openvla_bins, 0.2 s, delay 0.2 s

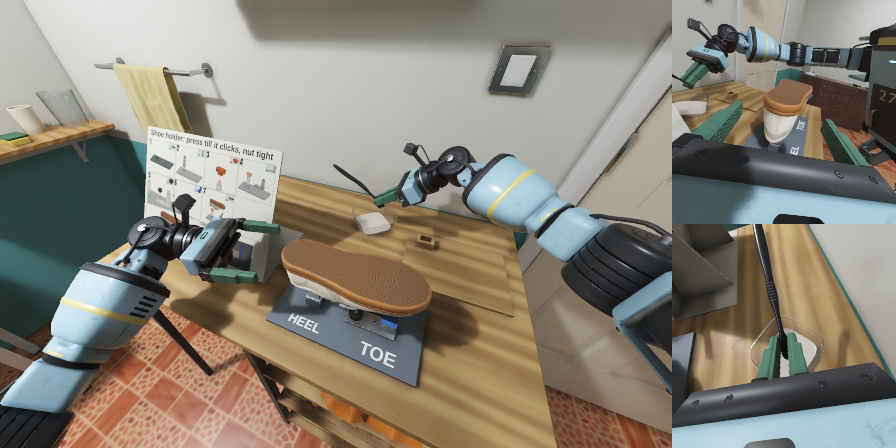R 124 -68 661, -70 27 66, 43 -58 69, 12. L -134 49 436, 99 9 -10, -14 65 -75, 110. Base. Camera 465, 0 -77 -64

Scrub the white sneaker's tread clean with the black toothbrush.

124 136 135 130 126 128 0 144 132 128 128 128 129 255 128 128 128
